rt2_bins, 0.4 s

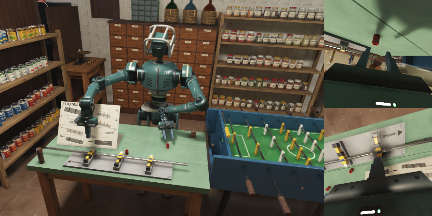R 632 -356 182, 8 -1 -100, -3 -100 0, 0. L 399 120 64, 72 28 -63, -38 92 -3, 44. Base. Camera 1702 161 927, -90 -7 -44, -10 99 4

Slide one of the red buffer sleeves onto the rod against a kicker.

0 128 128 128 128 128 128 255 128 125 122 132 128 124 154 128 128 128
